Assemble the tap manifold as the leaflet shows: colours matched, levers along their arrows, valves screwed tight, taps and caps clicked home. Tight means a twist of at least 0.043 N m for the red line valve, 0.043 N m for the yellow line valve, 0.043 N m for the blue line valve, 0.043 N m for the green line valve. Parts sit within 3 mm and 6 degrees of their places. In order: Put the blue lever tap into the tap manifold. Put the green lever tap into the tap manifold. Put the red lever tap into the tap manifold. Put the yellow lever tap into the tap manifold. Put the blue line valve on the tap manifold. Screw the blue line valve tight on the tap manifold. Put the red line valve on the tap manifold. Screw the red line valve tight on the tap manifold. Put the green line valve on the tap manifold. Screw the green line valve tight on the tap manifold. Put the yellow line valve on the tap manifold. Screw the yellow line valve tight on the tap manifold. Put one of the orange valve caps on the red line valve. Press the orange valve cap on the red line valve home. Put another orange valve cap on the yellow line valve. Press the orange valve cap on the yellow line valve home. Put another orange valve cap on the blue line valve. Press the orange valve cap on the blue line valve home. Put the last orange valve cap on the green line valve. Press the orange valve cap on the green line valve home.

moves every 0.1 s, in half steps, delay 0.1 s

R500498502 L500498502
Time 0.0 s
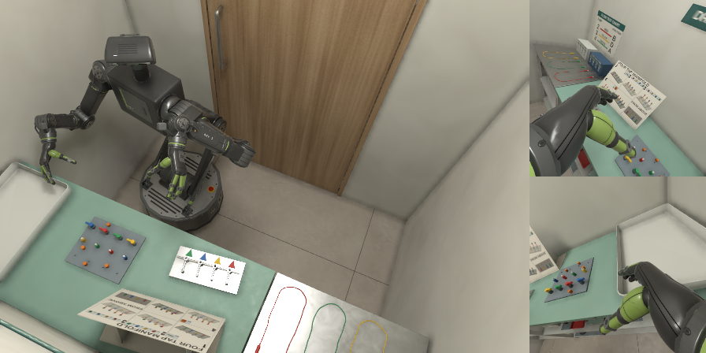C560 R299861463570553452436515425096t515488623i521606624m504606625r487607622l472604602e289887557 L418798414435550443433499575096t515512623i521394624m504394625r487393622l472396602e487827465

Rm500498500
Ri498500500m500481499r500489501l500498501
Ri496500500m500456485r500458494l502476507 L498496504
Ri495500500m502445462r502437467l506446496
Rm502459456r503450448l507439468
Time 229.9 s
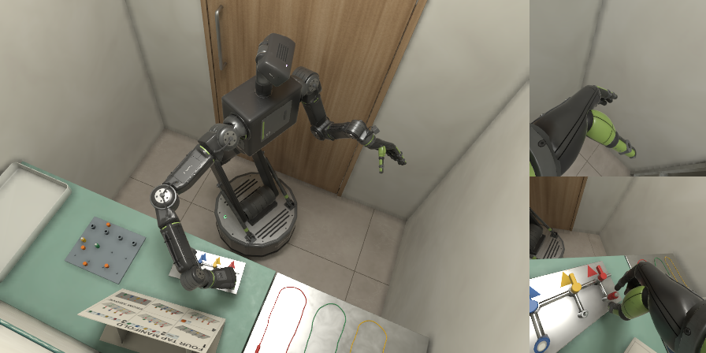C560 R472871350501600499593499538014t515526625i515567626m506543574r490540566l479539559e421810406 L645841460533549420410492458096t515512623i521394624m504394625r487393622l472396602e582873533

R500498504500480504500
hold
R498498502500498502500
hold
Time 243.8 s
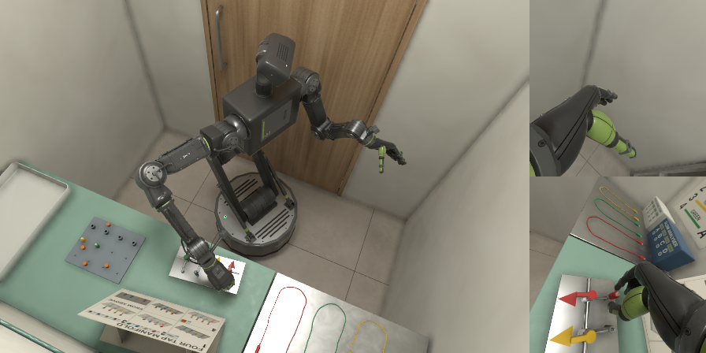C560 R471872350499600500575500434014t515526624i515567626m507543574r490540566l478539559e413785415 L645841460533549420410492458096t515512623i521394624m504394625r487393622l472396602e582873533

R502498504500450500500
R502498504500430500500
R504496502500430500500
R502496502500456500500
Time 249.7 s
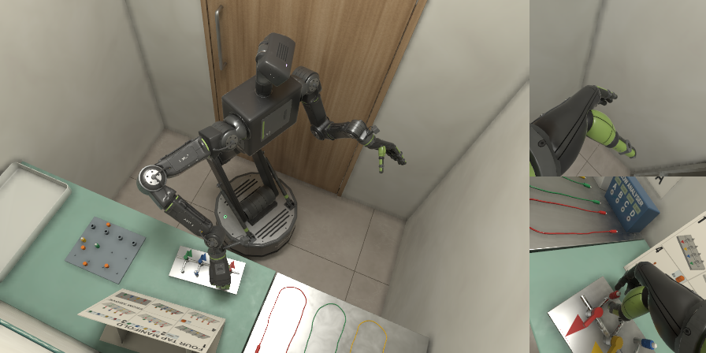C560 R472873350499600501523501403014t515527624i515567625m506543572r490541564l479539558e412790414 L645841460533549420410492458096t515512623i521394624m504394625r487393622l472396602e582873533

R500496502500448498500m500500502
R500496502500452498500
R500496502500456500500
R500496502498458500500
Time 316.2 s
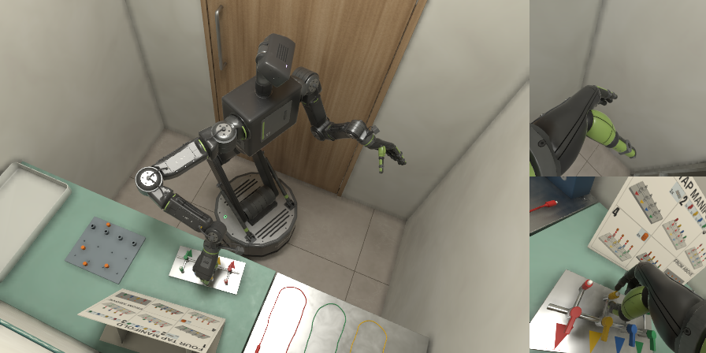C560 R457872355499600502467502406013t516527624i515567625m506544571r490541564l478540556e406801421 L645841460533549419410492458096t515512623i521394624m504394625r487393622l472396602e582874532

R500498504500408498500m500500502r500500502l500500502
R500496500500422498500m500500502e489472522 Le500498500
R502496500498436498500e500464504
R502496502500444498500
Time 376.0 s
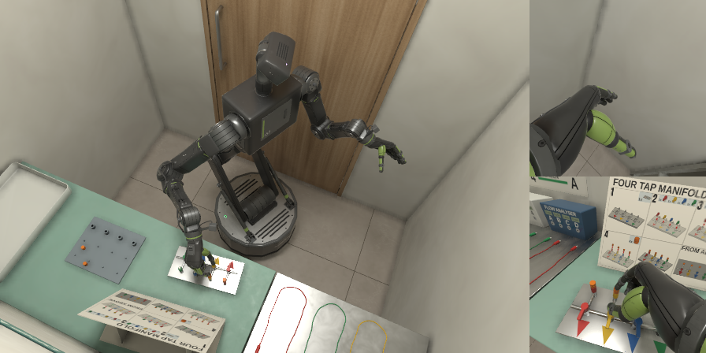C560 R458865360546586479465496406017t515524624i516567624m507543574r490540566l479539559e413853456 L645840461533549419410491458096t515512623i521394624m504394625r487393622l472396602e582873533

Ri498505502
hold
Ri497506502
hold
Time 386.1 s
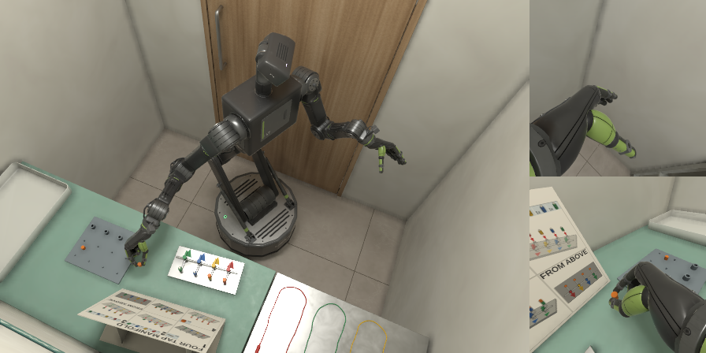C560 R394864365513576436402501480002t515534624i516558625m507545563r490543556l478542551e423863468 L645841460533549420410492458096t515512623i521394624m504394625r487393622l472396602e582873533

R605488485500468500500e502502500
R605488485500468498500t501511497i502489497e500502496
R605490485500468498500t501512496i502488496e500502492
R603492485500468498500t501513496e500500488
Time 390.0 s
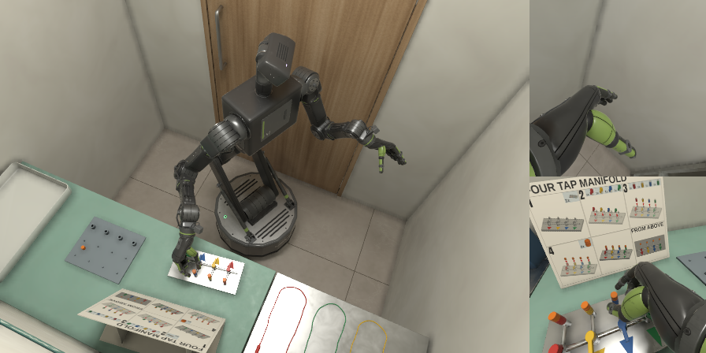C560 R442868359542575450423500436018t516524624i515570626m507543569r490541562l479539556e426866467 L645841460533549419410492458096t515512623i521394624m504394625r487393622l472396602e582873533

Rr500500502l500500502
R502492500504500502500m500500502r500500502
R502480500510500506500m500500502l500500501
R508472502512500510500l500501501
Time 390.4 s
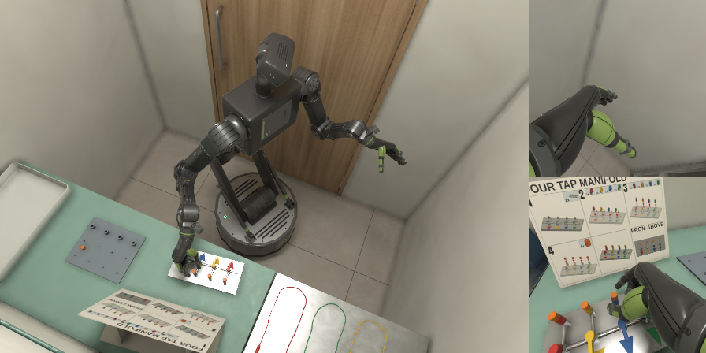C560 R442868359542576451423501436019t515523624i515571626m506544572r490541565l479538558e426865466 L645841460533549419410492458096t515512623i521394624m504394625r487393622l472396602e582873533

R516476510512500512500m500500502
R522484515514500512500
R524490515514500512500
R520498513512500508500e487486480
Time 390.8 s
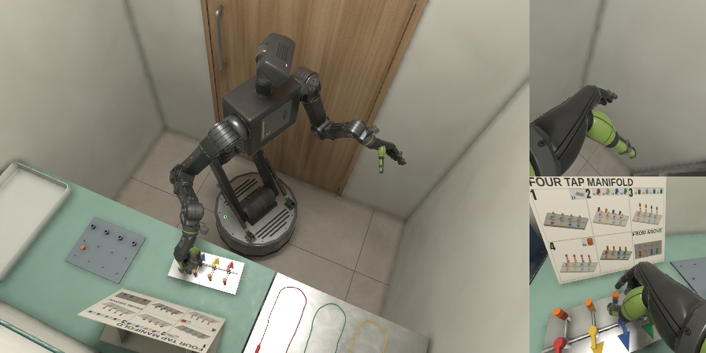C560 R444864361535584458423500436019t515523624i515571626m506544574r490541566l478539559e423863459 L645841460533549420410492458096t515512623i521394624m504394625r487393622l472396602e582873533

R510508508506500504500e492494496
R502514504
R500522502i499499500
R502528502
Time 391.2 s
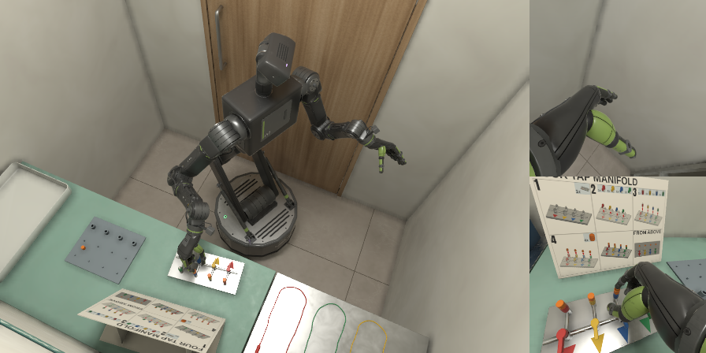C560 R446864362531587461423499436019t515523624i516571626m506544574r490541566l479539559e421861457 L645841460533549419410491458096t515512623i521394624m504394625r487393622l472396602e582873533

R502532502
R502534502i498498499
Ri498497499
R502534500
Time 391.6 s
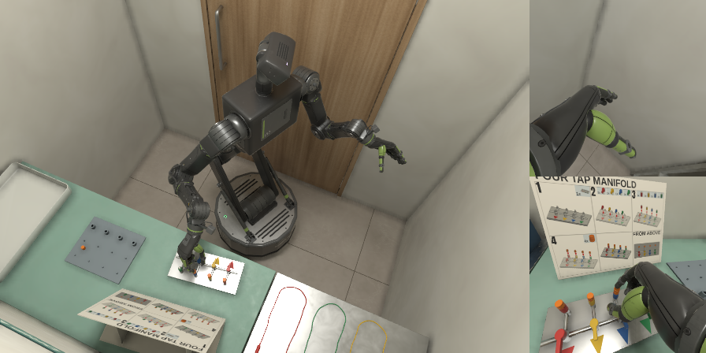C560 R446865363530586459423496436019t515523624i516571625m506544574r490541566l479539559e422862459 L645841461533549419410491458096t515512623i521394624m504394625r487393622l472396602e582873533

hold
Ri497497501
Ri497496501
hold
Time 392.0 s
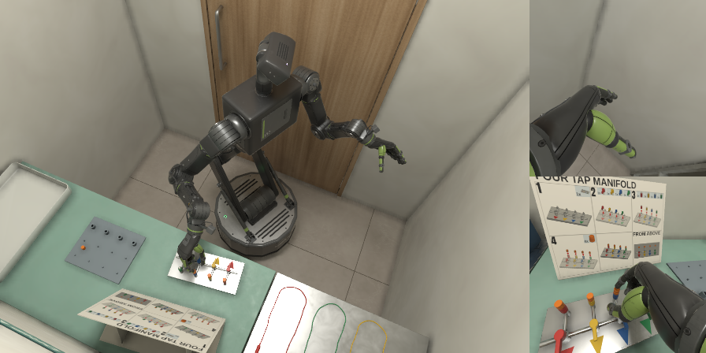C560 R446865362530586458423496436019t515523624i516571625m506544574r490541566l479539559e422862459 L645841461533549419410491458096t515512623i521394624m504394625r487393622l472396602e582873533

Ri497496500
hold
R504534500
R506536500
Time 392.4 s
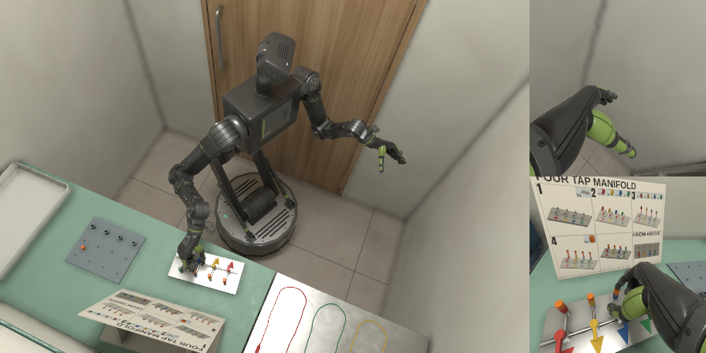C560 R446865362530586458423495436019t515523624i515570626m506544574r490541566l479539559e422862459 L645841461533549419410491458096t515512623i521394624m504394625r487393622l472396602e582873533

hold
R506536502
hold
Ri497495499
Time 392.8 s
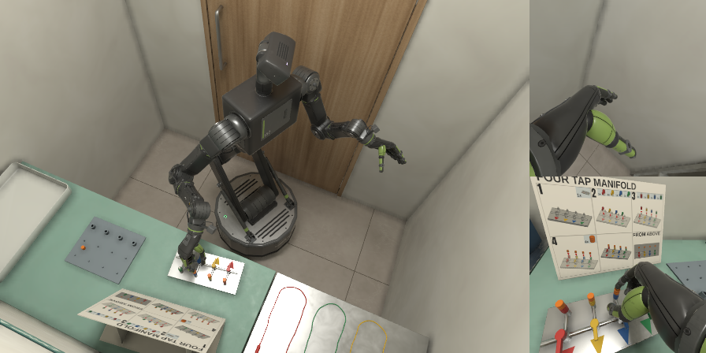C560 R446865362529586458423495436019t515523624i515571626m506544574r490541566l479539559e422862459 L645841461533549419410491458096t515512623i521394624m504394625r487393622l472396602e582873533

hold
hold
R506538500i498494499
R508538500
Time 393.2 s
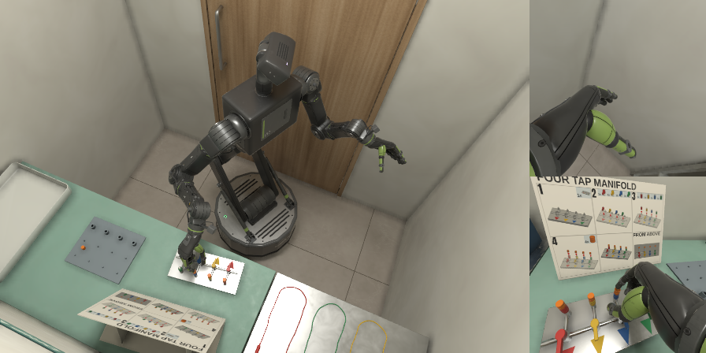C560 R447865362529586458423495436019t515523624i514571625m506544574r490541566l479539559e422862459 L645841461533549419410491458096t515512623i521394624m504394625r487393622l472396602e582873533

R508538500
R508538500
hold
hold
R504528500
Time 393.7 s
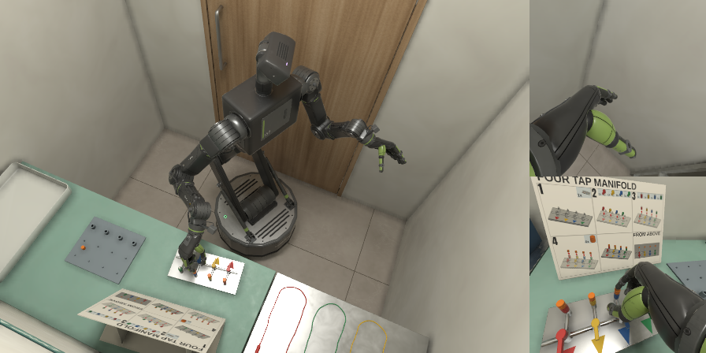C560 R447865362529586458423495436018t515523624i514570625m506544574r490541566l479539559e422862458 L645840461533549419410491458096t515512623i521394624m504394625r487393622l472396602e582873533

R502518502i499495500
R500508502
R496498502
R484488507i499495500
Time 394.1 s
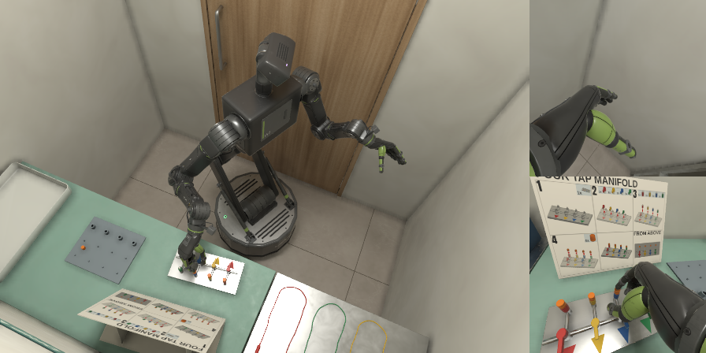C560 R447864362530587461423498436018t515523624i514570625m506544574r490541566l479539559e422862457 L645841460533549419410491458096t515512623i521394624m504394625r487393622l472396602e582873533

R466476513500504496500e488490510
R437478520498508496500i500502500e487492532
R411488527496510496500i500504500e490494552
R399498533496510498500
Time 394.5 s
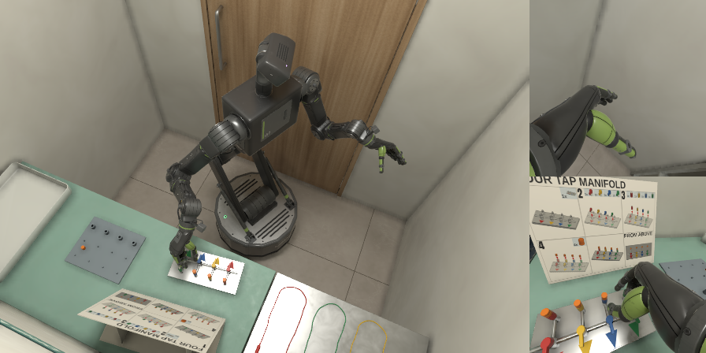C560 R437861365531586460421500439017t515523624i515567625m506544574r490541566l479539559e420860460 L645841460533549419410492458096t515512623i521394624m504394625r487393622l472396602e582873533

R395502533496510498500
R393504533496512498500
R395506533494512498500
R397508533494512498500e497490546
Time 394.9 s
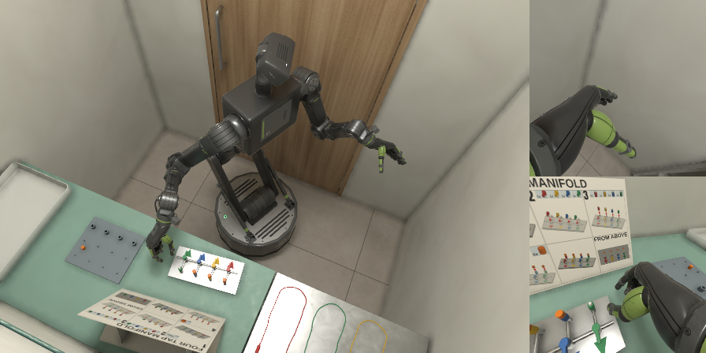C560 R416862371530585456417500444018t515524624i515569626m506544575r490541566l479539559e419860472 L645840460533549419410492458096t515512623i521394624m504394625r487393622l472396602e582873533

R397510531496512498500
R395510531496510498500
R395512533496512498500
R397512531494512500500
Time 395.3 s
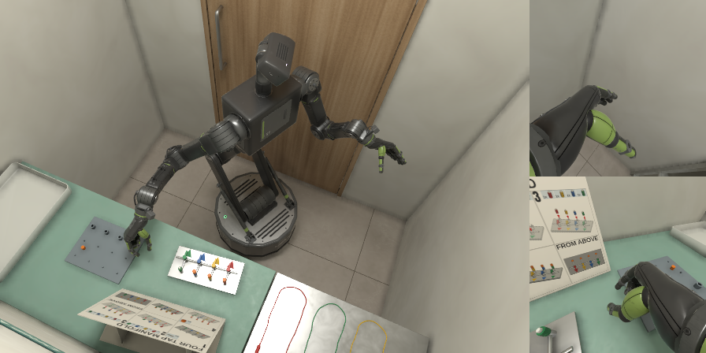C560 R390864378528582450412501452018t515524624i515569626m506544575r490541566l479539559e418857480 L645840460533549419410492458096t515512623i521394624m504394625r487393622l472396602e582873533

R397512531494512500500
R397514531496512498500
R399514529496512498500
R399514529494512500500
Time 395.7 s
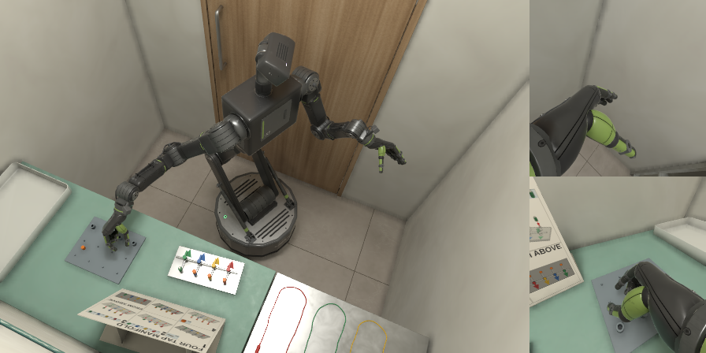C560 R367867384525580445408501460018t515524624i515569626m506544575r490541566l479539559e416855483 L645840460533549419410492458096t515512623i521394624m504394625r487393622l472396602e582873533

R397516529494512500500
R399516529494512500500
R401518527496510500500
R405520523496510500500
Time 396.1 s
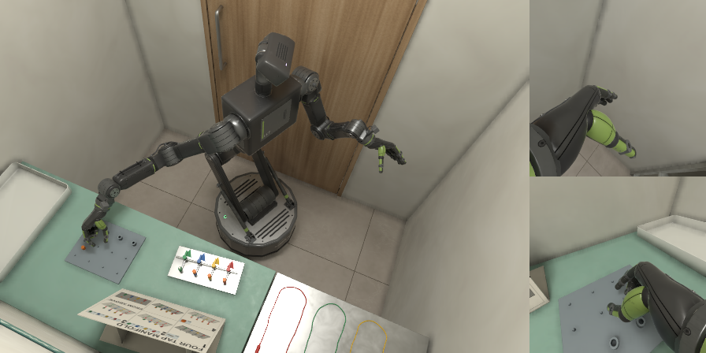C560 R344871390521577439405500467018t515524624i515569626m506544575r490541566l479539559e412851480 L644840460533549419410492458096t515512623i521394624m504394625r487393622l472396602e582873533

R413522519496510500500
R434522514496510500500
R456518507
R478510499500504500500
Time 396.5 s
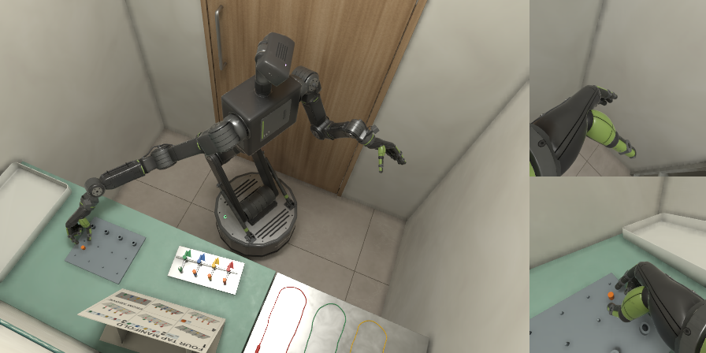C560 R327876394518575436404500474018t515524624i515569626m506544575r490541566l479539559e406846473 L644840460533549419410492458096t515512623i521394624m504394625r487393622l472396602e582873533

R494502498
hold
R502498500
hold
hold
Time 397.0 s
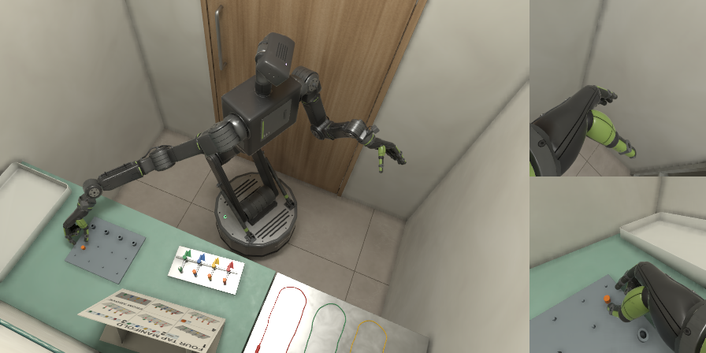C560 R324878394517575436403500475018t515524624i515569626m506544575r490541566l479539559e405844470 L645840460533549419410492458096t515512623i521394624m504394625r487393622l472396602e582873533

hold
hold
hold
R506496498
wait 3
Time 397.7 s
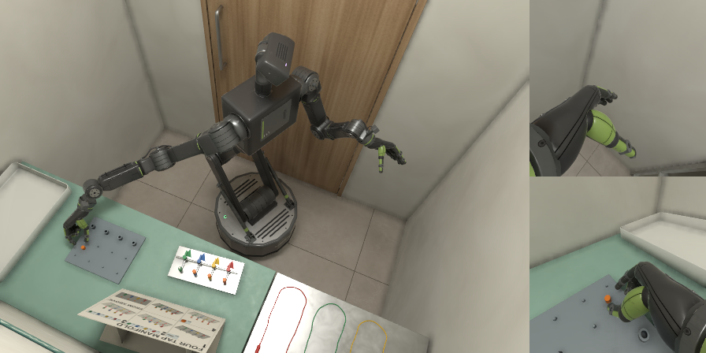C560 R325877393517575436403500475018t515524624i515569626m506544575r490541566l479539559e405844470 L644840460533549419410492458096t515512623i521394624m504394625r487393622l472396602e582873533

R508508490498500502500t500503499i500496499
R513518480t501508498i501492498m500499498r500500498l500500499
R511518480t500503500i500497500m500499500r500499500l501500500
R507512484t501505499i501496499m500500499r500500499l501500499
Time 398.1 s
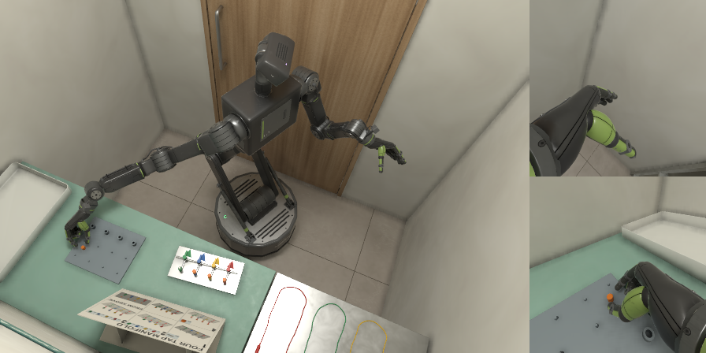C560 R326879392517575435403499475016t515525624i515567625m506544574r490541566l479539559e406846469 L644840460533549419410492458096t515512623i521394624m504394625r487393622l472396602e582873533

R506508490t501508498i501492498m500500497r500500497l500500497
Rt500499500i500499500m500501500r500500501l500500501
Rt500502500i500498500m500500499r500501500l500500501
Rt499494502i499507502m500500502r500500502
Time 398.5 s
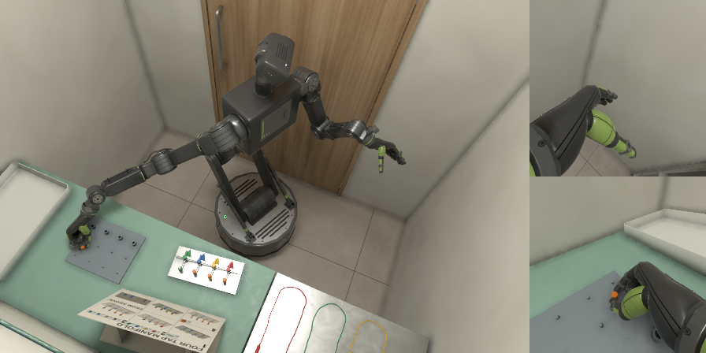C560 R327882389516575435403499475004t516532623i516560624m506543572r490540564l479539557e407846467 L644840460533549419410492458096t515512623i521394624m504394625r487393622l472396602e582873533

R502498500i499505501m500500502l500500501
Rt499496501
hold
hold
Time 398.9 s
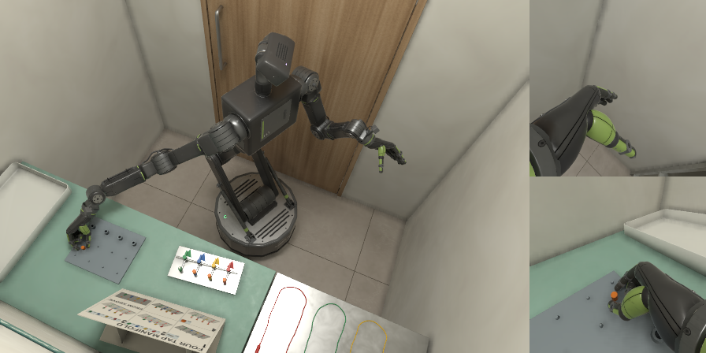C560 R327882389516575435403499475011t515528624i515566625m506544574r490540566l479539559e407846467 L644840460533549419410492458096t515512623i521394624m504394625r487393622l472396602e582873533

Rt500505500i500495500
Rt500504500
Rt500504500i500495500
Rt500504500i501495500
R502498500i500495500
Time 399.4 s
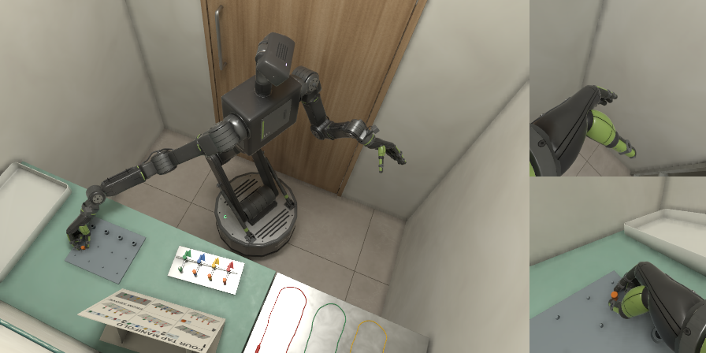C560 R327882389516575435403499475006t516532624i515561625m506544574r490540566l479539560e407846467 L644840460533549419410492458096t515512623i521394624m504394625r487393622l472396602e582873533

Rt499504500i500495500
Rt499503499i500497499
Rt500508497i501492497m500500498r500500498l500500498
Rt500511496i502490496m500500497r500500497l501500497
Rt500507498i501494498m500500497
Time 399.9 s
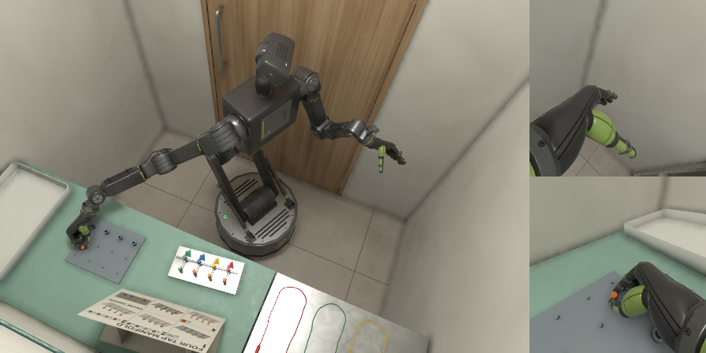C560 R327882389516575435403499475004t516533625i516558626m506544574r490540565l478539559e407846467 L645840460533549419410492458096t515512623i521394624m504394625r487393622l472396602e582873533

R502494500t500506499i501496499m500500497r500500497l501501497
R502488500m500500497r500500497
R502480500m500500497l500500498
R502476500t500505498m500500497r500501498l500500498
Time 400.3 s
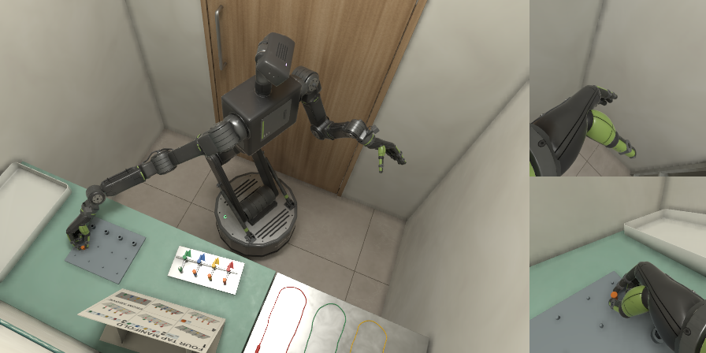C560 R327882389516575435403499475003t516533624i516559626m506544570r490540561l479540555e407846468 L644840460533549419410492458096t515512623i521394624m504394625r487393622l472396602e582873533

R504480500
R504486500
hold
hold
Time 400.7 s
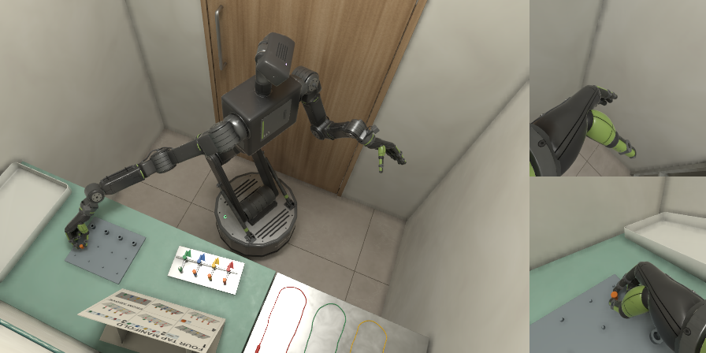C560 R327878389516575435403499475003t515533624i516559626m506544567r490541560l479540554e406845469 L644840460533549419410492458096t515512623i521394624m504394625r487393622l472396602e582873533

R502496500
hold
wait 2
R518484495500496500500
R536472491502492500500
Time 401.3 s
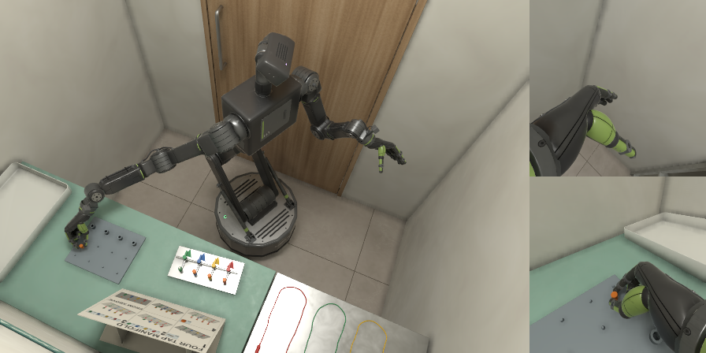C560 R327878389517574435403499474003t515533624i516559626m507544567r490541559l479540554e406845469 L644840460533549419410492458096t515512623i521394624m504394625r487393622l472396602e582873533

R560468486502486500500
R581468481500484500500t502506499i501493498m500500498r499501499l500501500
R591472475500482500500t502507498i501492497r499501498l500501499
R595476475500480500500t502509498i501491497m500500497
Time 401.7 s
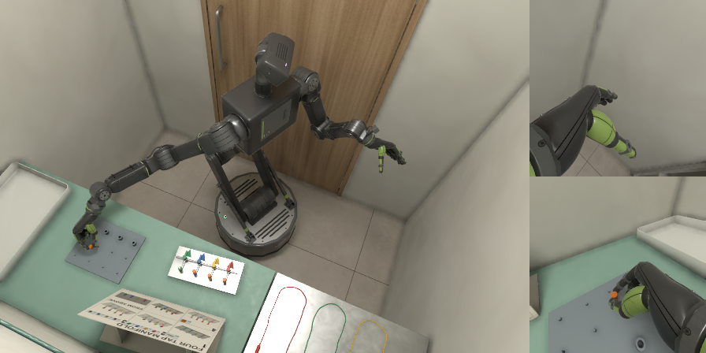C560 R341871385523575438406499465003t516533624i516558626m507544566r490541559l479541553e408848474 L644840460533549419410492458096t515512623i521394624m504394625r487393622l472396602e582873533

R599478473500480500500t501510497i501490496m500501498r500501498l500501498
R599480473500480500500t501512496m500501498r500501498
R597482473500480500500i502489496
R597482473500480498500r500501499
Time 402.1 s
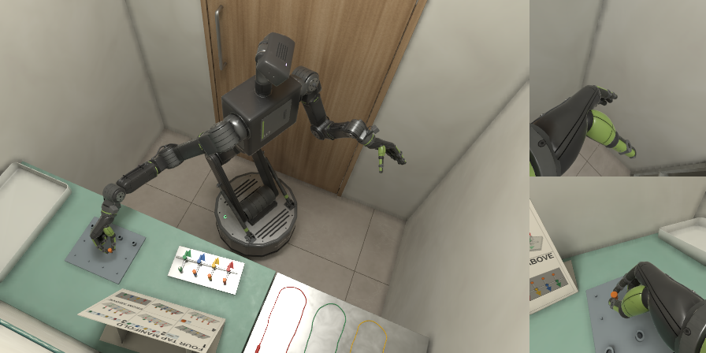C560 R359868381530575441411499454003t516534624i516558625m507545564r490542557l478542552e412852478 L645840460533549420410492458096t515512623i521394624m504394625r487393622l472396602e582873533

R601484473500478498500t501511497m500500499
R599484473500480500500
R599486473500480500500
R599486473500480500500
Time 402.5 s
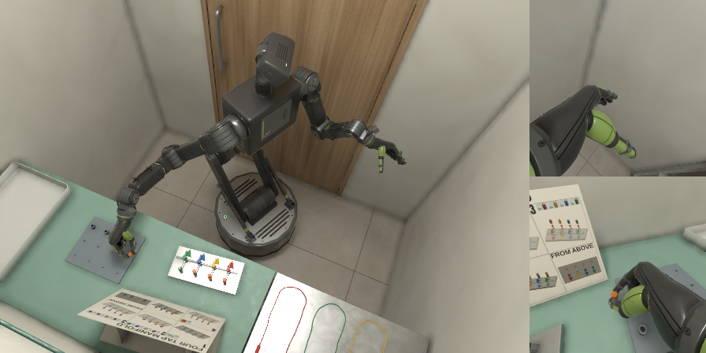C560 R383864374539575447420499440003t516534624i516558625m507545563r490543556l478542551e415855479 L645840460533549419410492458096t515512623i521394624m504394625r487393622l472396602e582873533

R597488473500480500500
R599490473500480500500
R599492473502480500500
R599492473500480500500
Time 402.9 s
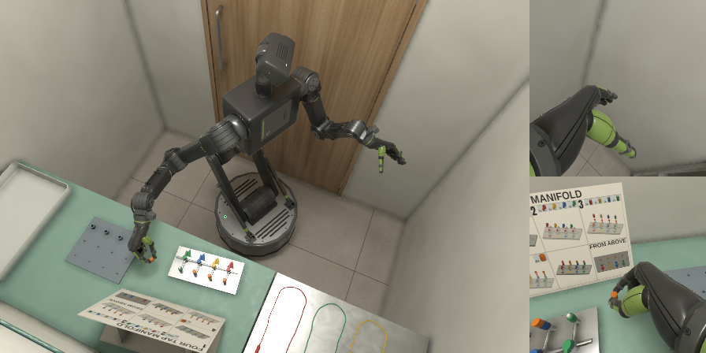C560 R404863369546576454430500429003t516534624i516558625m507545563r490543556l478542551e417857477 L645840460533549420410492458096t515512623i521394624m504394625r487393622l472396602e582873533

R593494475500482500500t500509497i501490496
R583498479500484498500t500508498i501492497
R565506484500486498500t500504499i500496499m500500501
R544510489500490500500r500499501l501499501e500502492
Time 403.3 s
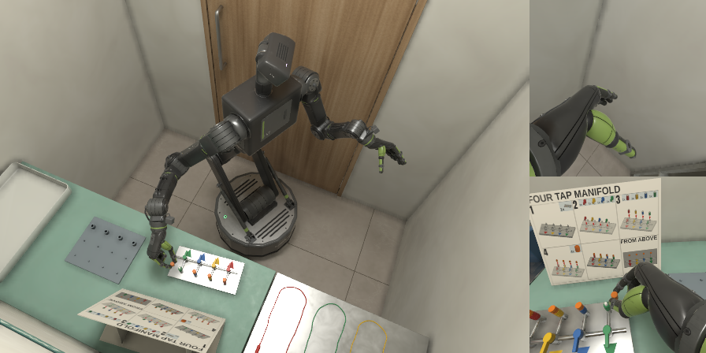C560 R424863364552576460439500420003t516533624i516558625m507545563r490543556l478542551e418859472 L645841460533549420410492458096t515512623i521394624m504394625r487393622l472396602e582873533

R522506495m500499502
R508500500500498500500m500499502r500499502
R504498502t501505499i501494498l500500501
hold
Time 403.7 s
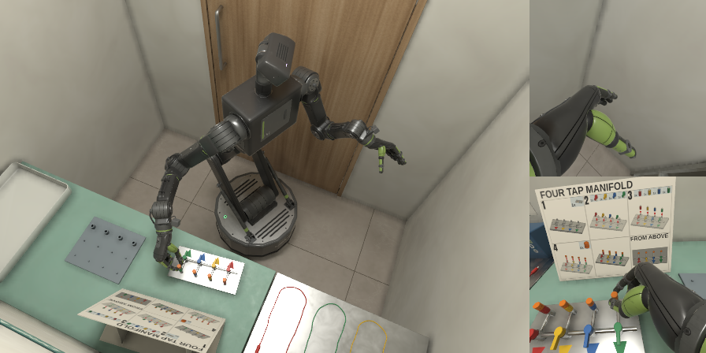C560 R428864363553576462442500418003t516533624i516559625m507544565r490542558l479541552e418859471 L645841460533549419410492458096t515512623i521394624m504394625r487393622l472396602e582873533

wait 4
R500498502
hold
R500498502
hold
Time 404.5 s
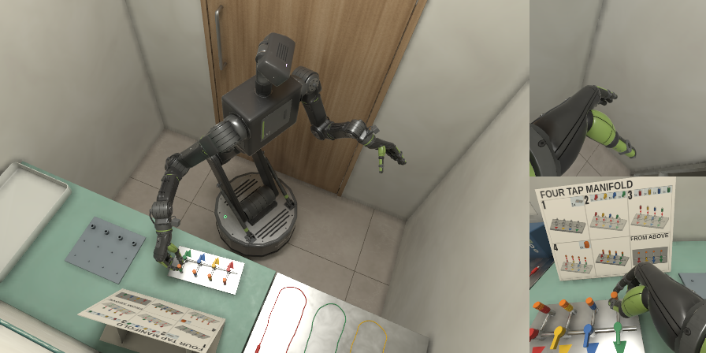C560 R428864363553576462442500418003t516533624i516558625m507544565r490542558l478541553e418859471 L645841460533549419410492458096t515512623i521394624m504394625r487393622l472396602e582873533

hold
R498502502500500498500
R496506502
R496508502
R500508502
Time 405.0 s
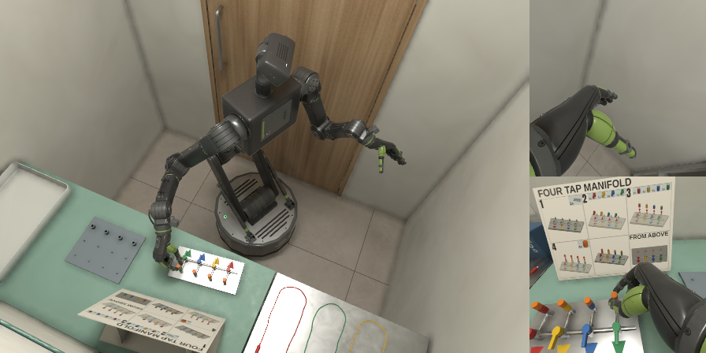C560 R427865363554575462442501418003t516533624i516558625m507544565r490542558l478541553e418859472 L645841460533549419410492458096t515512623i521394624m504394625r487393622l472396602e582873533

R502510502
R502510502
R502506502
R502502500t500506499m500500501
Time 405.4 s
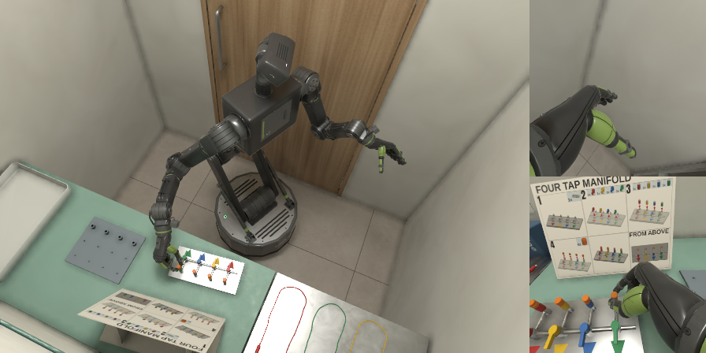C560 R427868363554575462442501418003t517533624i516558625m507544565r490542558l478541553e419860472 L645841460533549419410492458096t515512623i521394624m504394625r487393622l472396602e582873533

hold
hold
R500498502
hold
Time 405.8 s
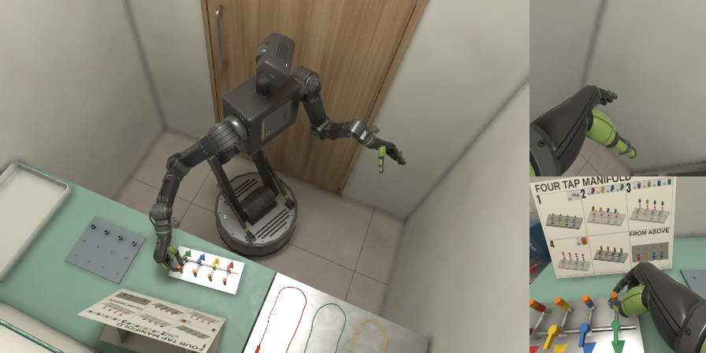C560 R427868363554575462442501418003t517533625i516558625m507544566r490542558l478541553e419860472 L645841460533549419410492458096t515512623i521394624m504394625r487393622l472396602e582873533

hold
Rt499503499i500498499
Rt500501500i500500501
R500500502t500498500i500502500
Rt500496500i500504500
